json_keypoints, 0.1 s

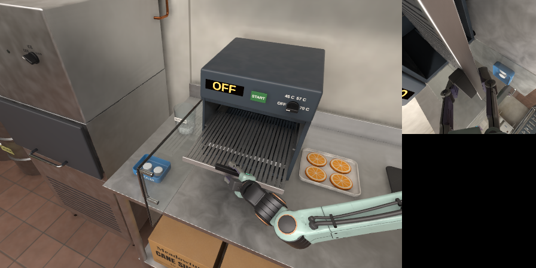R 393 420 174, 88 -9 -48, -40 41 -82, 30. Camera 43 646 642, 72 -28 -63, -36 -93 1
{"arm": {"points": [288.3, 430.2, 231.0, 403.5, 409.6, 194.4, 383.3, 430.4, 153.5]}}

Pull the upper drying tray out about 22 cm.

{"arm": {"points": [273.7, 446.2, 228.8, 387.6, 428.8, 189.6, 371.5, 445.3, 156.3]}}
